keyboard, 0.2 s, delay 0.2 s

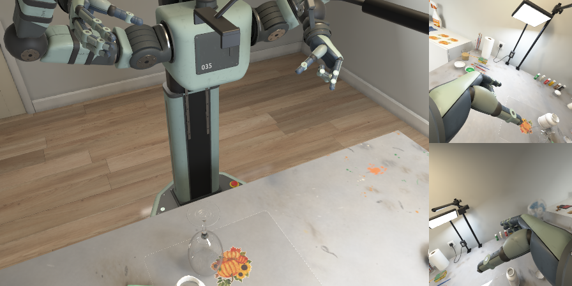R -147 233 571, 89 36 -28, -27 -8 -96, 81, tips 13 -10 103, 18 89 104, 3 90 105, -11 90 102. L 233 424 750, -53 42 -74, -85 -23 48, 50, tips 12 4 105, 13 -80 106, 5 -36 62, -9 -34 55. Camera 804, 0 63 77, 100 1 0

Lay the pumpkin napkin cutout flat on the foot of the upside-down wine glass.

L> a14 f22 s14 i2 e5 l6 x1 index 1 -1 0
